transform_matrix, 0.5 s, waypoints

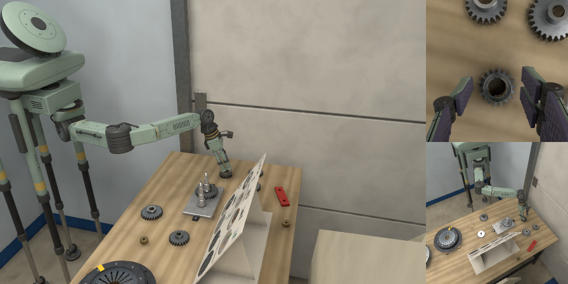R 868 198 66, 37 11 -92, 29 -96 0, 58. Base. Camera 1316 -1100 925, -32 82 -48, 93 36 -2
matrix: 0.881 0.294 0.370 0.868 0.272 -0.956 0.112 0.198 0.387 0.002 -0.922 0.066; gripper: 0.058
base: 0.000 0.000 0.000

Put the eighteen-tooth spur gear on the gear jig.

matrix: 0.881 0.288 0.376 0.867 0.264 -0.958 0.115 0.197 0.393 -0.002 -0.919 0.040; gripper: 0.027
